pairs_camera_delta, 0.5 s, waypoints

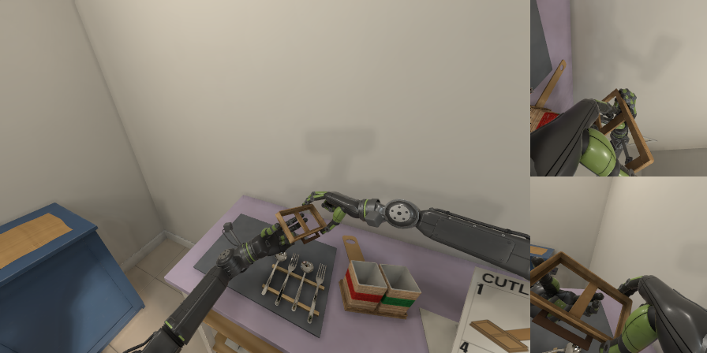R 158 126 572, -55 62 56, -43 -79 44, 80, tips 15 0 125, 24 95 126, 6 95 126, -10 43 56, -22 42 50. L 72 130 518, 56 -60 -57, -71 1 -70, 96, tips 15 12 123, 24 -106 124, 7 -106 125, -10 -40 66, -21 -39 60. Camera 632, 0 -86 -51

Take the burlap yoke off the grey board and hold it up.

R: position x=+0 y=+0 z=-1 grip=-15 thumb thumb_x=+1 thumb_y=+19 thumb_z=+0 index index_x=-1 index_y=-11 index_z=+1 middle middle_x=+0 middle_y=-9 middle_z=+0 ring ring_x=+0 ring_y=+0 ring_z=+0 little little_x=+1 little_y=-1 little_z=+1 | L: position x=+2 y=-3 z=-3 grip=-12 thumb thumb_x=+0 thumb_y=-10 thumb_z=+2 index index_x=+0 index_y=+9 index_z=+2 middle middle_x=+0 middle_y=+12 middle_z=+0 ring ring_x=+0 ring_y=+0 ring_z=+0 little little_x=+0 little_y=+0 little_z=+0
